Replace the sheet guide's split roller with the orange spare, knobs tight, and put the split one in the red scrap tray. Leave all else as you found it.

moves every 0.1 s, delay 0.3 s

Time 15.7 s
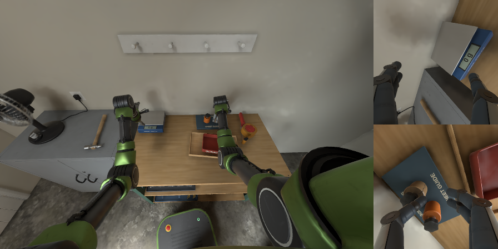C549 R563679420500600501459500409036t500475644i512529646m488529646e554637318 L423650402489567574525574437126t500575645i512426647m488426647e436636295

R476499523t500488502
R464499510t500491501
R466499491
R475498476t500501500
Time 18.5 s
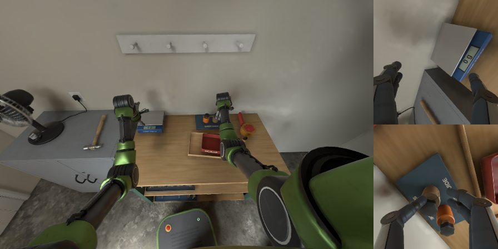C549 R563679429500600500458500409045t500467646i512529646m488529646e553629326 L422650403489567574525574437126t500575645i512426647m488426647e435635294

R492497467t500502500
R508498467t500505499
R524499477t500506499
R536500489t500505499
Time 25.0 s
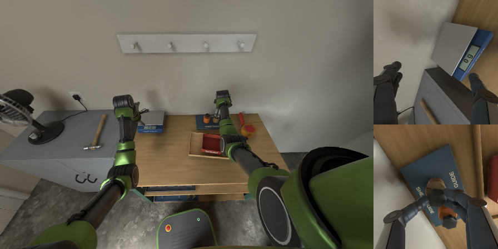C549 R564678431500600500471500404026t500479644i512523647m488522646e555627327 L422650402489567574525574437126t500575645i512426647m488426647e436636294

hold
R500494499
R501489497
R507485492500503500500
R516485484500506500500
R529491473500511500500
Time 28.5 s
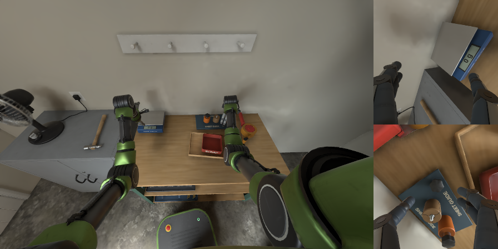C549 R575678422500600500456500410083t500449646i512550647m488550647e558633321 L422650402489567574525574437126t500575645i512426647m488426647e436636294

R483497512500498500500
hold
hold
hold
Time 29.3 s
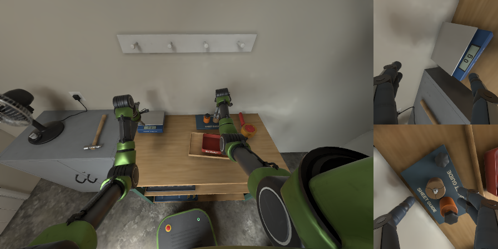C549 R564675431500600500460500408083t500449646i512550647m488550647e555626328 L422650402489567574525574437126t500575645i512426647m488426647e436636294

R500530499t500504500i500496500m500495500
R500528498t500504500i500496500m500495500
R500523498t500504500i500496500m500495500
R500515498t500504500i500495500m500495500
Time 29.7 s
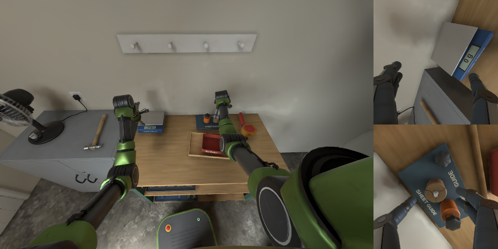C549 R564682431500600499460499408075t500453646i512546647m488545647e555626328 L423650402489567574525574437126t500575645i512426647m488426647e436636294

R499509499t500504500i500495500m500495500
Rt500504500i500495500m500495500
Rt500505500i500495500m500495500
R500499498t500505500i500495500m500495500
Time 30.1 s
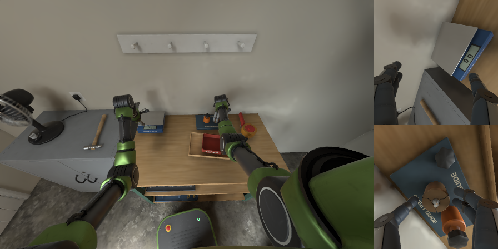C549 R564689431500600499460499408065t500458646i512541647m488539647e555626328 L422650402489567574525574437126t500575645i512426647m488426647e436636294

R500499498t500505500i500495500m500495500
Rt500505500i500495500m500495500
Rt500505500i500495500m500495500
Rt500506500i500494500m500495500
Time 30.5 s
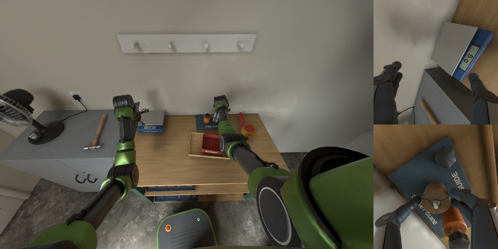C549 R564689431500600500460500408054t500463646i512536647m488533647e555626328 L423650402489567574525574437126t500575645i512426647m488426647e436636294

Rt500506500i500494500m500495500
Rt500500499i500494500m500500499
Rt500514496i500490497m500490497
R500495498t500527490i500481494m500480494
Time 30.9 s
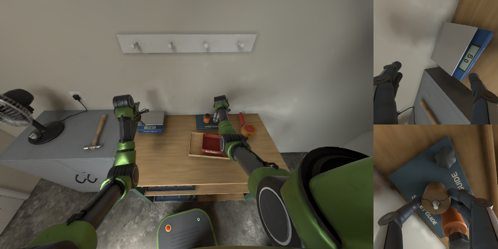C549 R564689431500600500460500408046t500467646i512531647m488530647e555626328 L422650402489567574525574437126t500575645i512426647m488426647e436636294

R500488498t500537484i500473490m500472491
R500477499t500535485
R500466498
R499456498t500533486i500472490
R499451497
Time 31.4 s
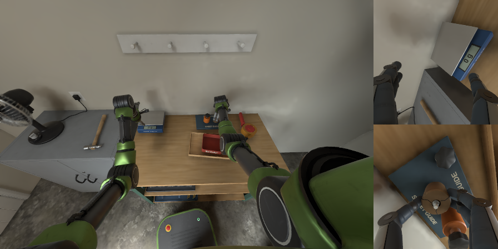C549 R564688431500600500460499408042t500470644i512530647m488529646e555626328 L422650402489567574525574437126t500575645i512426647m488426647e436636293

R497453489
R493462475500499500500
R488476458500498500500
R484488444500497500500
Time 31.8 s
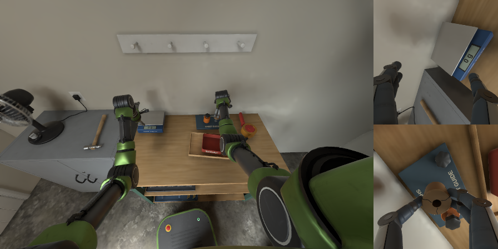C549 R564675431500600500460500408042t500470644i512530647m488529646e555627328 L423650402489567574525574437126t500575645i512426647m488426647e436636294

R481497434500496500500
R479503429499496500500
R479507428499496500500
R479511429499496500500
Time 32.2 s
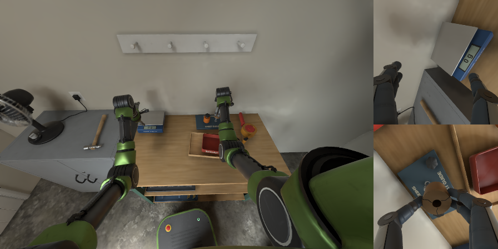C549 R560667418500600501462501407042t500470644i512530647m488529646e553638316 L423650402489567574525574437126t500575645i512426647m488426647e436636294

R480516430499496500500
R480522431499496500500
R483524438499497500500
R486522449
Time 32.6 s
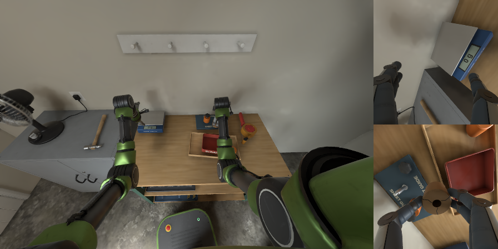C549 R554670397500600501466501406042t500470644i512530647m488529646e551650298 L422650402489567574525574437126t500575645i512426647m488426647e436636294

R490515464500498500500
R494508479
hold
hold
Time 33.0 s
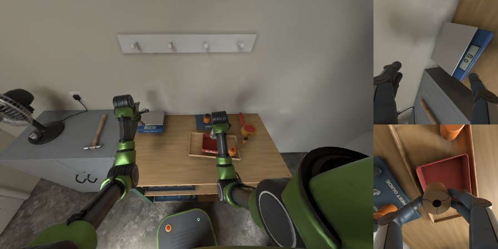C549 R549677378500600500469500405042t500470644i512530647m488529646e551656281 L422650402489567574525574437126t500575645i512426647m488426647e436636294

hold
hold
R501509497
R502519495
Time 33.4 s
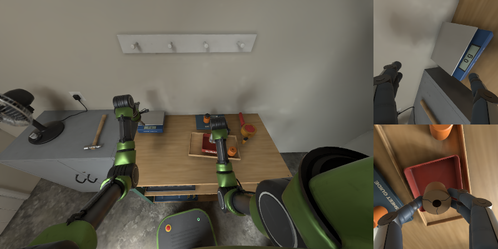C549 R548678375500600500470500404042t500470644i512530647m488529646e551657278 L422650402489567574525574437126t500575645i512426647m488426647e436636294

R502529495
R501531497
R500527498t500533487i500471490m500472490
R500521499
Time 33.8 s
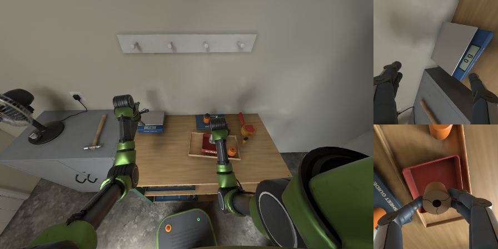C549 R548682374500600500470500404042t500470644i512530647m488529646e551657276 L422650402489567574525574437126t500575645i512426647m488426647e436636294

R500513499
R500507499
hold
hold
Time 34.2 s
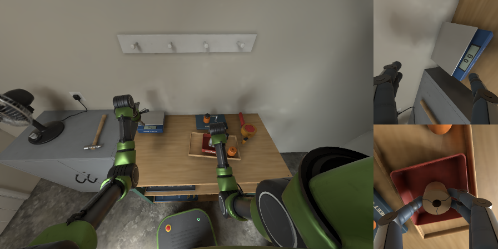C549 R548691374500600500470500404042t500470644i512530647m488529646e551658273 L422650402489567574525574437126t500575645i512426647m488426647e436636294

hold
R500501499t500517495i500485496m500485496
Rt500501500i500499500m500499500
Rt500499500i500501500m500501500
R500498499t500498500i500503500m500503500
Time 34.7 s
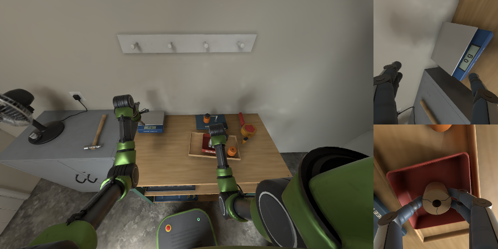C549 R548692374500600500470500404042t500470644i512530647m488529646e551658273 L422650402489567574525574437126t500575645i512426647m488426647e436636294

R500490499t500497500i500504500m500504500
R501480499t500493500i500509500m500509500
R503467498500501500500t500483500i500516500m500516500
R509459495500503500500t500484501i500516500m500516500
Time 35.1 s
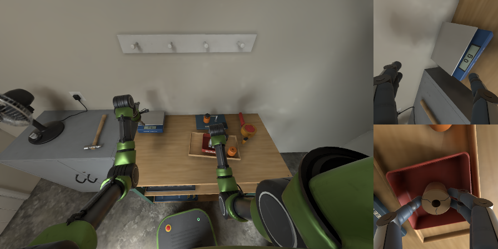C549 R548692374500600500470500404048t500467645i512532647m488531646e551658273 L422650402489567574525574437126t500575645i512426647m488426647e436636294

R521464488500506500500i500511500
R535476481500510500500m500506500
R547489475500513500500
R554496471500515500500
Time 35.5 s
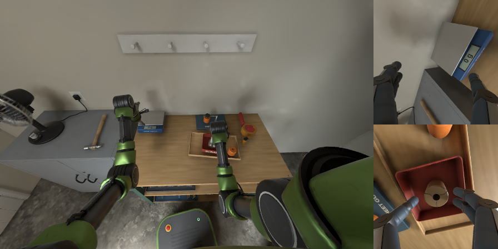C549 R550682373500600500469500405078t500452645i512547647m488546647e551657275 L422650402489567574525574437126t500575645i512426647m488426647e436636294

R557500470500516500500
R555501470500515500500
R547501475500513500500
R536501480499510499500
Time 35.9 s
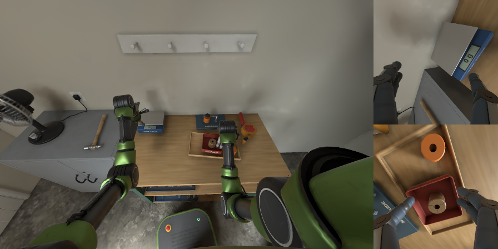C549 R564678366500600501456500410083t500449646i512550647m488550647e554658270 L422650402489567574525574437126t500575645i512426647m488426647e436636294

R522500488
R511500493499503499500
hold
hold
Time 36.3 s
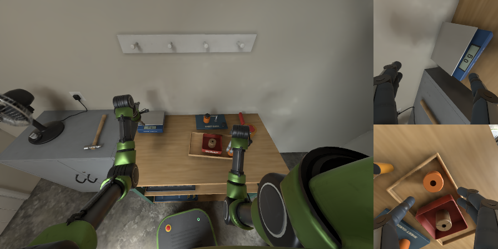C549 R579679358499600500444500417083t500449646i512550647m488550647e554659266 L422650403489567574525574437126t500575645i512426647m488426647e436636294

hold
R501508499t500504500i500497500m500496500
R502517500i500496500m500495500
R502526500t500505500i500496500m500495500
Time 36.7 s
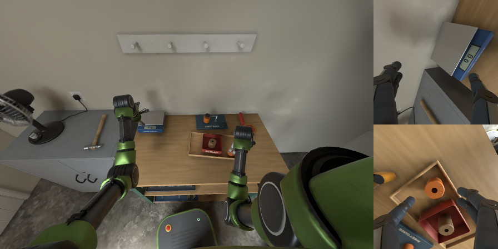C549 R580679357500600500442500418083t500449646i512550647m488550647e555659266 L422650403489567574525574437126t500575645i512426647m488426647e436635294

R502529500t500505500i500496500m500495500
R501528500t500505500i500495500m500495500
R500524499t500505500m500495500
R500517499t500505500i500495500m500495500
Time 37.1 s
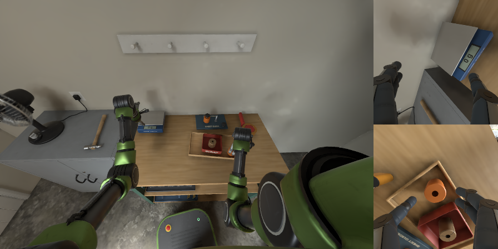C549 R581686358500600499443500418074t500454646i512546647m488545647e554659264 L422650403489567574525574437126t500575645i512426647m488426647e436636294

R500510499t500505500i500495500m500495500
R500504499501500500500t500505500i500495500m500495500
Rt500505500i500495500m500495500
Rt500505500i500495500m500495500
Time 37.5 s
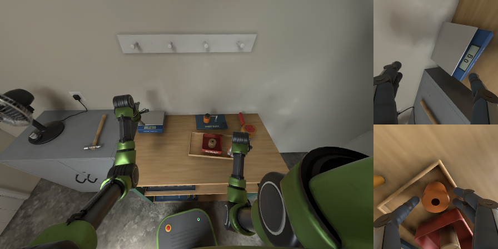C549 R581692358500600500443500418063t500460646i512541647m488539647e554659262 L422650403489567574525574437126t500575645i512426647m488426647e436636294

Rt500505500i500495500m500495500
Rt500505500i500495500m500495500
Rt500505500i500495500m500495500
Rt500506500i500495500m500495500
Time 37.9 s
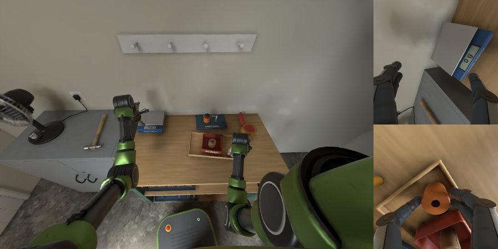C549 R581693358500600500442500418052t500466646i512535647m488534647e554659261 L422650403489567574525574437126t500575645i512426647m488426647e436636294

Rt500500499i500494500m500500499
Rt500499500i500494500m500500499
Rt500508498i500495499m500494499
R500494499t500523493i500486496m500484497
R500483499t500535486i500477492m500475493
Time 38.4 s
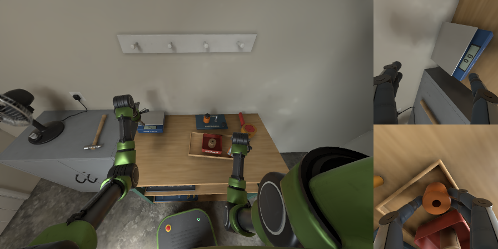C549 R581693358500600500442500418047t500467646i512529647m488532646e554659261 L422650403489567574525574437126t500575645i512426647m488426647e436636294

R499468501t500536484i500473490m500472491
R499453504t500534485m500471490
R496449515500499500500t500533486
R492457531500497500500
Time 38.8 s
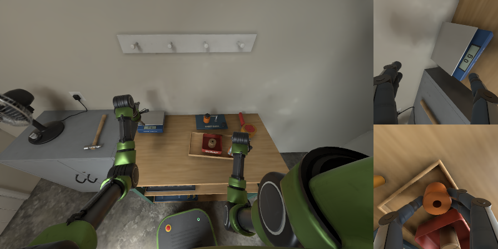C549 R581689357500600500442500418042t500472644i512529647m488531646e554659262 L422650403489567574525574437126t500575645i512426647m488426647e436636294

R488469548500495500500
R486480559500494500500
R484484566500493500500
R484487568500493500500
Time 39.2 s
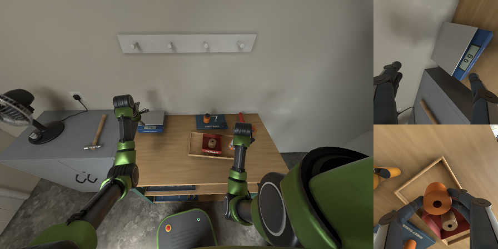C549 R579675366500600500444500417042t500472644i512529647m488531646e556657274 L422650403489567574525574437126t500575645i512426647m488426647e436636295

R483487569500493500500
R483488569501493500500
R483490569501494500500
R483492569501494500500
